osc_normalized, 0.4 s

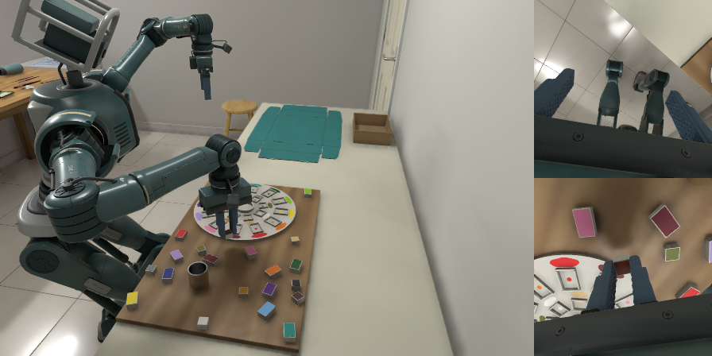R 375 -394 65, 0 0 -100, -96 -28 0, 18. L 391 144 251, 0 0 -100, 0 -100 0, 110. Base. Camera 290 -1117 607, 21 85 -48, 97 -24 1

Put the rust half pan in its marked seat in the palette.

[0.075, 0.539, -0.007, -0.012, 0.000, -0.300, 0.74, 0.000, 0.000, 0.000, 0.000, 0.000, 0.000, -1.00, 0.000, 0.000, 0.000]
